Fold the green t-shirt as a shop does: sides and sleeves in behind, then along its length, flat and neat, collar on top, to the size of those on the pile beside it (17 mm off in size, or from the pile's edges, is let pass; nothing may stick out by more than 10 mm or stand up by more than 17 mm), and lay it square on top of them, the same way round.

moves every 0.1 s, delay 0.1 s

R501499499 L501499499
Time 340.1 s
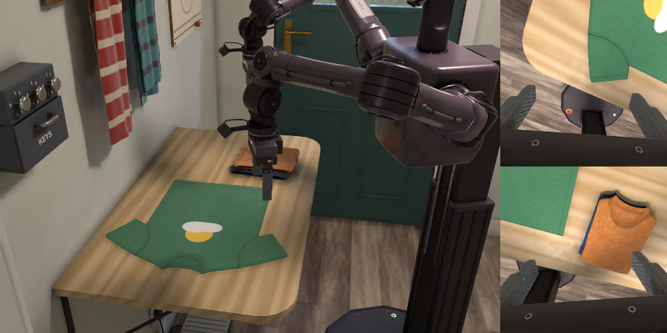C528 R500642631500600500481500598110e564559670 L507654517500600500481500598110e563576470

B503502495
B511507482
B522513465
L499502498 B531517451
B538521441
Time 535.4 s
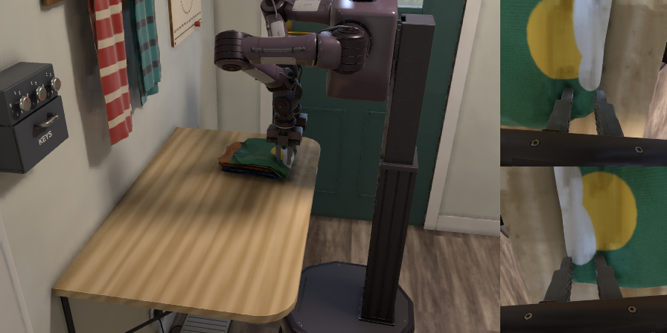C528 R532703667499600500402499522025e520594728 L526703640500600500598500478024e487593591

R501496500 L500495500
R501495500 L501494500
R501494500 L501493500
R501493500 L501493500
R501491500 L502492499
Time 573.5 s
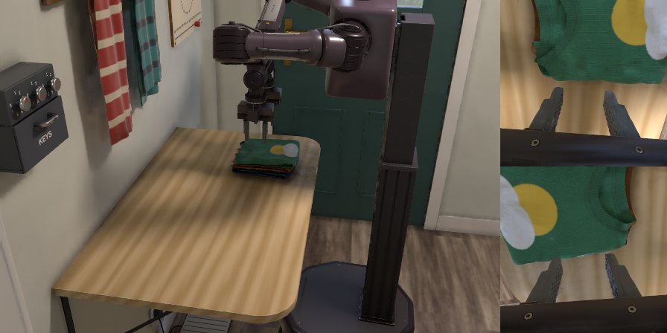C528 R510682676500600500402500522050e527576737 L502682639500600500598500478047e489584572

R510506510494500502511 L505506488506500499514
R514508512493500502500 L506508486507500499500
R514509511493500502511 L506508487507500498522
R512509510493500502500 L505509488507501498500
R510510510494500501508 L504509489507501499508
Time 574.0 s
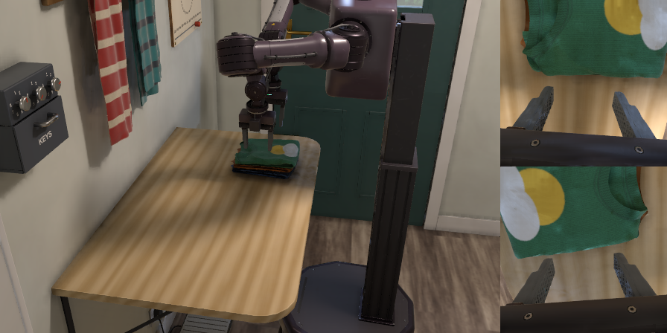C528 R516687682496599487403499522069e538580752 L505687632503599513597500477069e494588556

R509510509494500501500e524514521 L504510490506500499500
R507510507494500502508e523517518 L504511491505500498508
R506511505495500501500e519516514 L503511494505500498500
R504511503496500501503e514517510 L502511497505500499503
R502512501496501501500 L501512498504500500500
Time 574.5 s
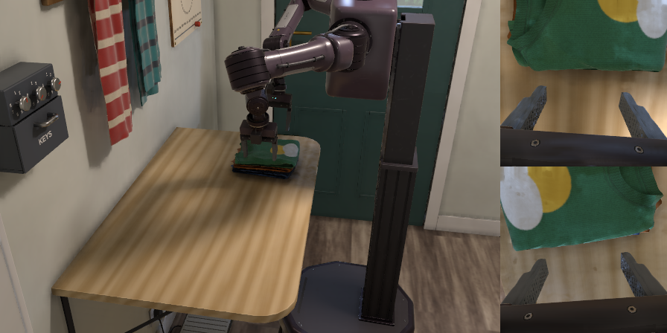C528 R519693685495597477402500522088e549589761 L506693628505597523597500477088e500593545

R502514501496501501503 L501514498503500499503
R501516500497500501500 L501515499504500499500e503506497
R501517500497500501503 L501517500504500499503
R501517500496500501500 L500517500503500499500
R501517500497500501503 L501517500503499500503
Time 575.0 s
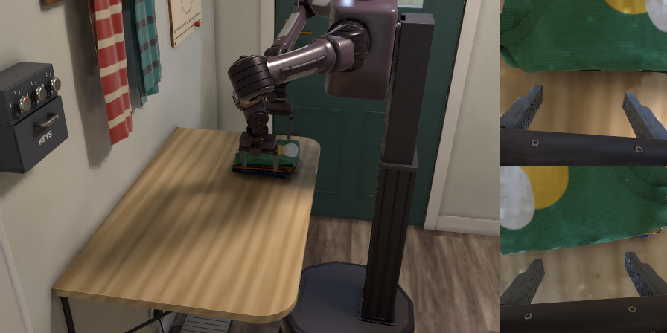C528 R519702685493595470403500523094e552595762 L506702628507595529597500477094e501597543

R501516499497500501500 L501516500503499500500
R501515499498500501503e505514502 L501515499502500500503
R501512500499500501500 L501512499502500500500
R501509500499500501500 L501508500
R500506499 L501506501
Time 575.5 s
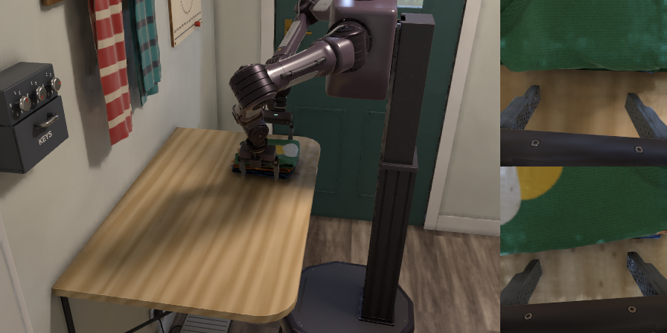C528 R519710685492594467403500523100e554601762 L506710628507594533597500478100e502602543

R500504498 L501504501
R500502498 L501502502
R501501497 L502501502
R501500497 L502501502
R500499498 L502500502
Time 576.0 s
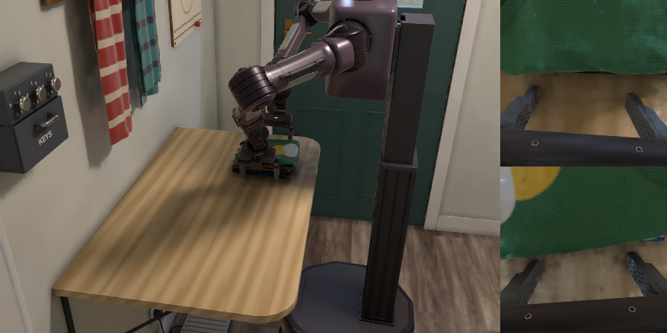C528 R519712684492594467403500523100e553602762 L506711629507594533597501478100e502603544

R500500498 L501499502
R500500498 L501499502
R501499498 L501499502
R501499497 L501500502
L502500502
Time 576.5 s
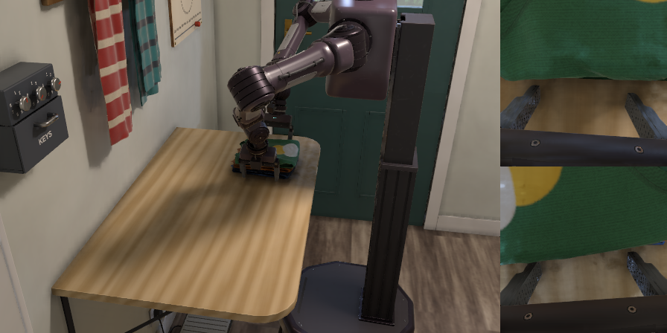C528 R519711683492594467403500523100e552602761 L506712630507594533597501478100e501603545

R500500498 L502499502
R500500497 L501499502
L501499502
R500499497 L501500502
R500499497 L502500502
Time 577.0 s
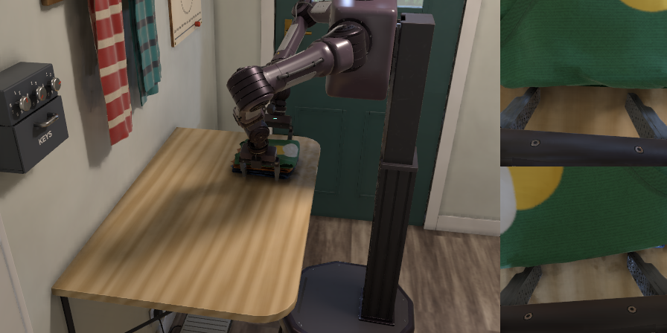C528 R518711682492594467403499523100e551603760 L507712632507594533597501478100e500604546

hold
R501500499
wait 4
L499500500
hold
hold
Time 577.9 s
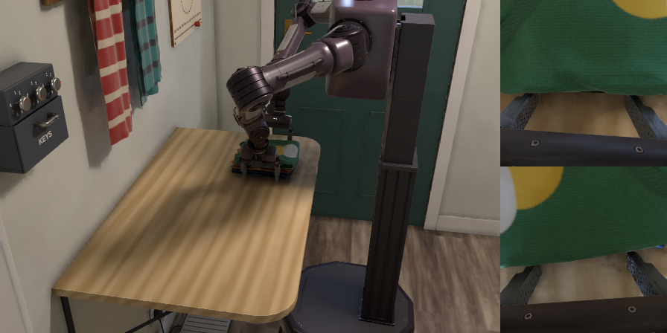C528 R518711682491594467403499523100e551603760 L506712632507594533597501478100e500604547

hold
R501500499
L501499500
R501500498
L501499501
R500500498
R500500498 L501500500
R500500498 L501500500
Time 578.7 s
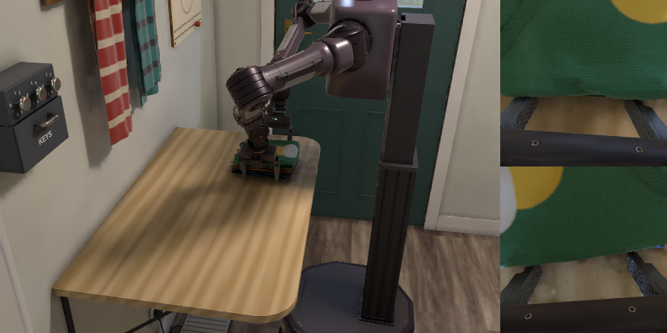C528 R518711681491594467403499523100e550603760 L507712633507594533597501478100e500604547

R501500498
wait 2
R501500499 L501499499
R501499501 L501499498
R502499502 L500498497
R501498502
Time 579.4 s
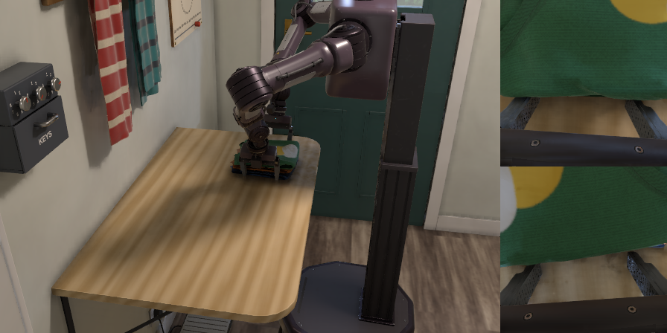C528 R518711681492594467403499523100e551603760 L507711632507594533597501478100e500604546

R501497501 L501497499
R501496500 L501497499
R501496500 L501496500
R500496500 L501496500
R500496500 L501496500
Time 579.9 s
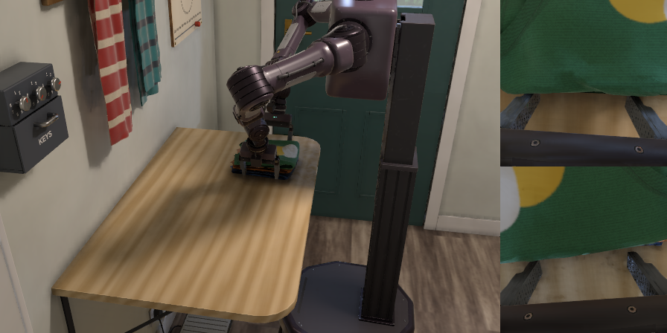C528 R518710682492594467403500523100e551602761 L506710632507594533597501478100e501603546

hold
R501499499
R501499499 L501499500
hold
Le498498503
R501500499 L501500501
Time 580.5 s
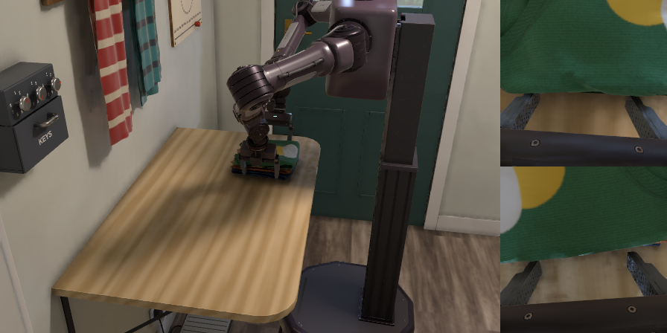C528 R518709682492594467403500523100e551602761 L507709632507594533598501478100e500602546

R500500498
L501499501
R500499498 L501499501
hold
hold
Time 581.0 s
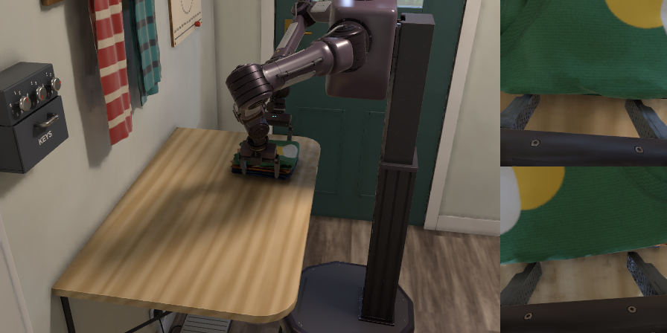C528 R518709681492594467403500523100e551602761 L507709632507594533598500478100e500602546

L502499501
hold
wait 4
R502499503 L500499497
R503498506 L499498494
R503497506 L499497493
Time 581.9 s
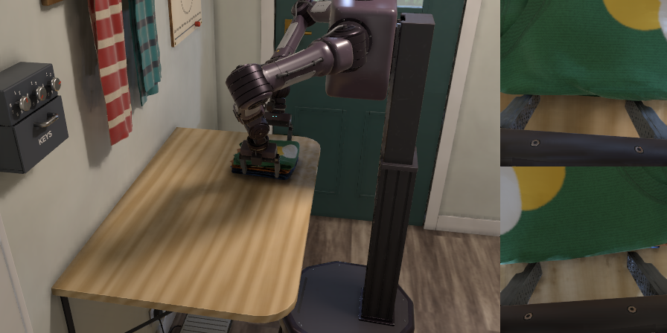C528 R518709682492594467403500523100e552602761 L507709632507594533598501478100e501602545

R503495505500500500496 L500495494500501500497
R502491504 L500491495
R501486503501500499493 L500486496499500500493
R502481503503500499500 L500481497497500500500
R502478502503500499500e497487499 L500478498497500501497
